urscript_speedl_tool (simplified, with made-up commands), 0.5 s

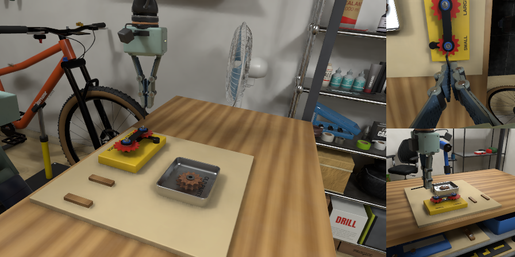R -99 238 690, 6 100 -3, -99 6 13, 2. Base. Camera 372, 4 41 91, 100 -10 0

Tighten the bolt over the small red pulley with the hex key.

speedl(in_tool([0.015, 0.003, 0.027, -0.02, 0.00, -0.02]), a=5)
rq_move(255)
set_base([0.000, 0.000, 0.000])
